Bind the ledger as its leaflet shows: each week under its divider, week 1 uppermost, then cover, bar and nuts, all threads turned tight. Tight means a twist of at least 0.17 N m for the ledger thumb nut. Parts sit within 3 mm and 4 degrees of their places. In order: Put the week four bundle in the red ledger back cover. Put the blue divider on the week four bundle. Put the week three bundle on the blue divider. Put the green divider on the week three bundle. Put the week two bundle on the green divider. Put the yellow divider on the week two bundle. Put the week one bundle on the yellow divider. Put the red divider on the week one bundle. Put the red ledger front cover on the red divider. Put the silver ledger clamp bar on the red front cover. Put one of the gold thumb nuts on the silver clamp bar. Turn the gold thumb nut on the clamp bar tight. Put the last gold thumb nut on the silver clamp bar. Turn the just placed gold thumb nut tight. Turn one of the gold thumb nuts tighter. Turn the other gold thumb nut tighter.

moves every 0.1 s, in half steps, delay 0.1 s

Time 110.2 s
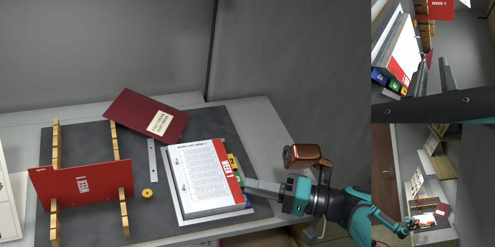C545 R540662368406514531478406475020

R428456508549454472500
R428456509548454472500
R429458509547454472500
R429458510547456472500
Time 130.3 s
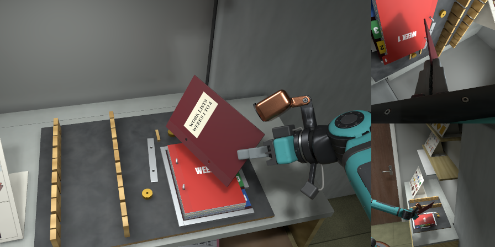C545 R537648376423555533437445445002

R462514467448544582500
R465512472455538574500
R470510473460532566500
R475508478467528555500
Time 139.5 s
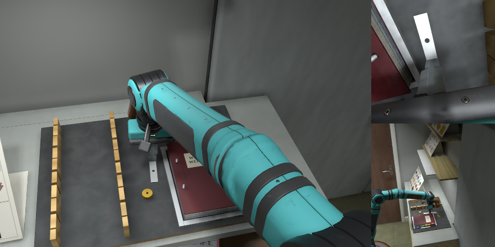C545 R488688406500600500401500487000

R506402489
R520406470500496500500
R538432445500492500500
R553462421500490500500
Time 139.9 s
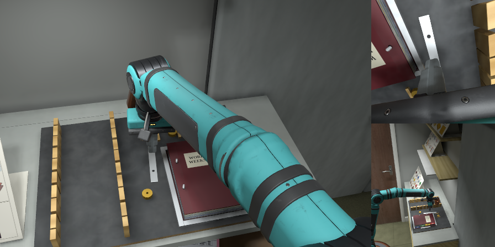C545 R489677405500600500401500486000

R560488408500488500500
R557498412500490500500
R550504426500490500500
R535502446
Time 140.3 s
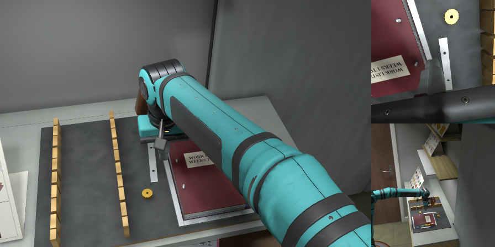C545 R497673392500600500402500481000

R521500468
hold
hold
hold
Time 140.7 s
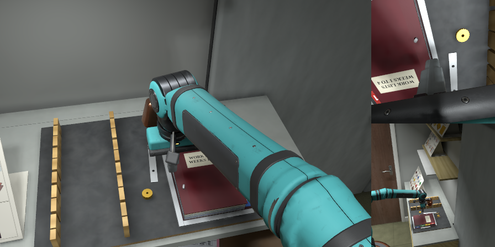C545 R502673386500600500402500478000

R486498517500502500526
R470500540500504500500
R452504567500508500500
R443508584500510500500
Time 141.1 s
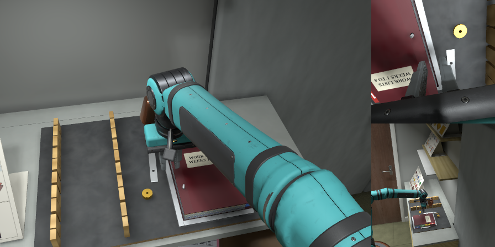C545 R499673389500600500402500479026

R441514586500512500500
R446522581500512500500
R459538558
R477550533
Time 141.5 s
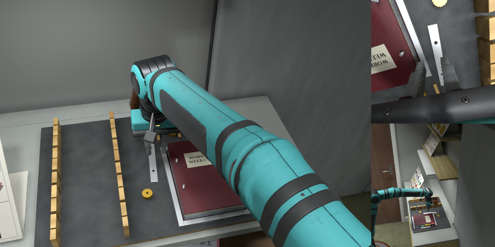C545 R490676403500600500401500485026

R490554513
R498552502
R500546500
R500540498
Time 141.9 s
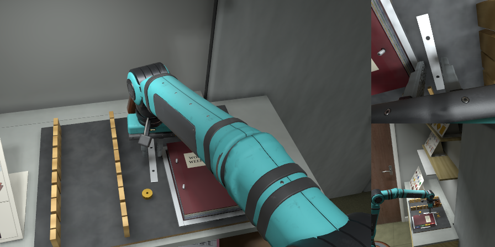C545 R488685406500600500401500486026

R500526498
hold
hold
hold
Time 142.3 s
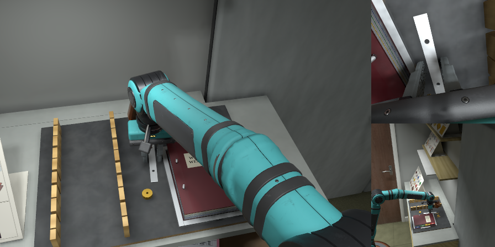C545 R488689406500600500401500486026

hold
R500498498502500500474
hold
hold
R501498496500500500500
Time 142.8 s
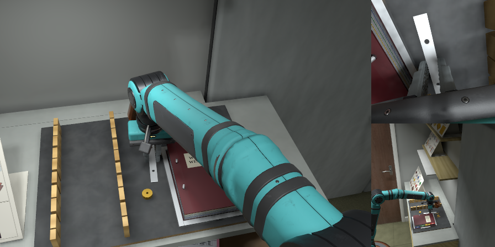C545 R488689406500600500401500486017

R501484496
R501460496
R503428494
R505402491
R518406472500498500500
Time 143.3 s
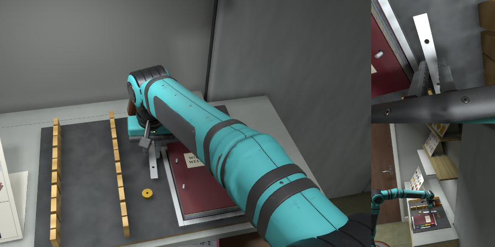C545 R488683405500600500401500486017

R536432444500494500500
R552462420500490500500
R560488408500488500500
R559498412500488500500
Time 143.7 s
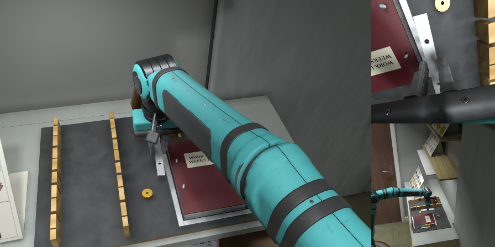C545 R495673395500600500402500482017

R550504426
R535502446500494500500
hold
hold
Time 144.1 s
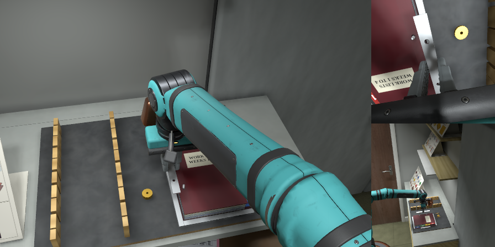C545 R501674386499600500402500478017

R503498495
hold
hold
R510498500500498500500
R520500502
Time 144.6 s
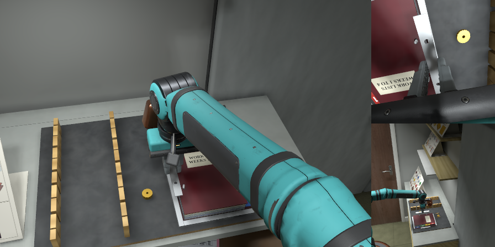C545 R502674385500600500402500478017

R528504504
R530504505
R522506503500500498500
R514506501
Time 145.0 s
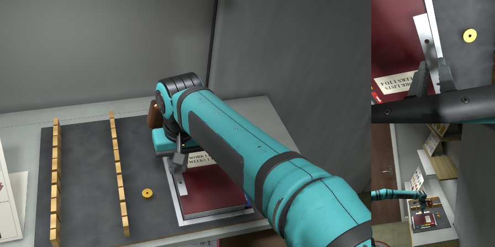C545 R505675386499600500403500477017

R504508499
R502510499
R500510498
R500512498
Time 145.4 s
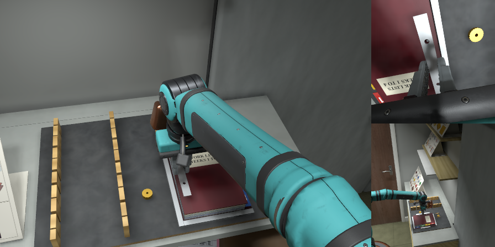C545 R507676387500600500403500477017

R500512498
R500512498
R500508500
R500506500
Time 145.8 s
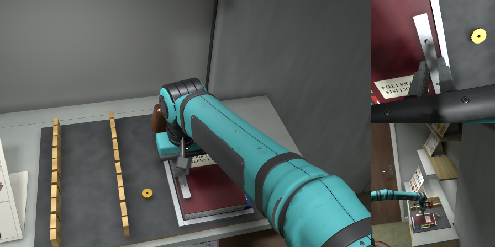C545 R507679387500600500403500477017

R500502498
R499502494
R501500494
hold
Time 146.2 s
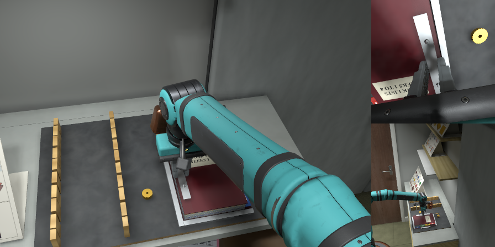C545 R507680387500600500403500477017

R500500498
R498500500
hold
R500500498
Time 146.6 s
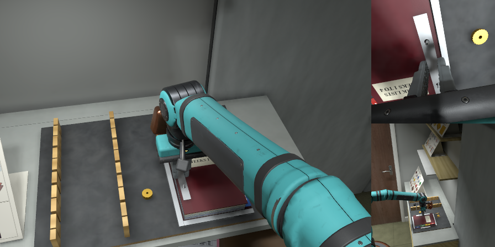C545 R507680387500600500403500477017

hold
hold
R500498498500500500519
R500498498
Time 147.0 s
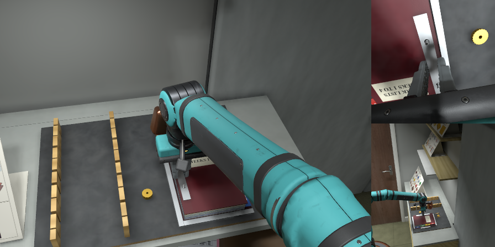C545 R507680387500600500403500477017

hold
hold
R501492496
R500486498
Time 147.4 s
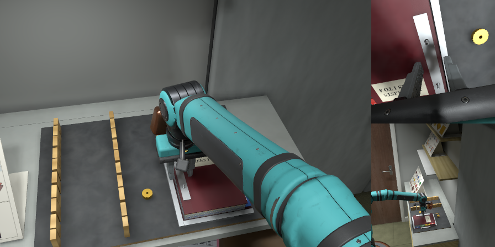C545 R507680387500600500403500477036

R500470498
R500454498
R500450498
R501462496
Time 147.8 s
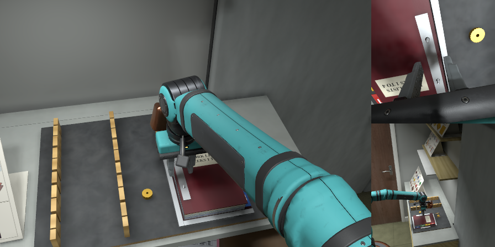C545 R507676387500600500403500477036

hold
hold
hold
hold
R499482506500492500504
